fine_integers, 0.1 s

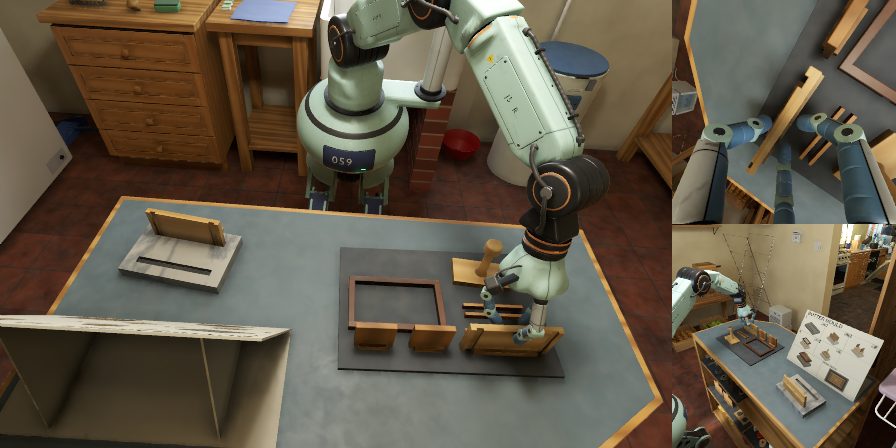R 594 304 75, 28 1 -96, -96 -6 -28, 34, tips 0 -24 147, 22 13 146, -22 13 147. Base. Camera 944 25 655, -68 -4 -73, -9 100 3
59421,30435,7499,-21323,20039,-2852,3372,0,-2429,14658,2178,1292,14639,-2158,1254,14691,0,0,0

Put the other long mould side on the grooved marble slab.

59410,30430,7524,-21323,20035,-2848,2563,0,-1929,14658,1778,992,14639,-1658,954,14691,-16,22,0
